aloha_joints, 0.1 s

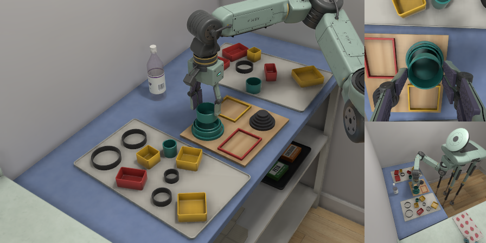R joints 49 111 -77 111 -66 94 -23, 649 86 102, 0 0 -100, 100 -3 0, 60. Torso joints 549. Base. Camera 49 944 883, 49 -61 -62, -81 -59 -6
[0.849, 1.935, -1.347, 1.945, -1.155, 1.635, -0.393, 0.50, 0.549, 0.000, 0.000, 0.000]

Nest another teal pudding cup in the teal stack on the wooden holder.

[0.846, 1.933, -1.349, 1.946, -1.157, 1.631, -0.391, 0.45, 0.549, 0.000, 0.000, 0.000]
